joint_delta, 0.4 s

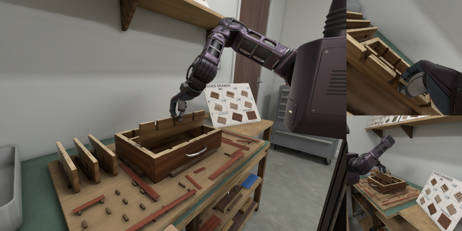R joints 124 5 -124 114 77 -74 131, 465 18 163, 4 -2 -100, 92 -39 5, 7, tips 12 30 105, 20 49 105, 5 50 105, -9 36 47, -18 35 43. Torso joints 599. Base. Camera 225 543 322, 43 -87 -25, -90 -44 0

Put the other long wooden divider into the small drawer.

R484495491500482501516493t502515495i498492497m500492496r500499500l500500500 B500500500
